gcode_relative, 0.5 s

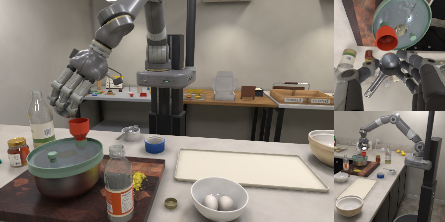R 767 4 274, 29 -46 -84, 94 32 15, 52, tips 0 -36 176, 30 26 177, 0 39 178, -30 29 177. Base. Camera 1283 507 445, -90 -33 -28, -35 94 0

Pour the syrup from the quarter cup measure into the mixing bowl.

G91 G1 X-5.8 Y10.8 Z-3.2 A-19.6 B-11.0 C2.2 S37.1
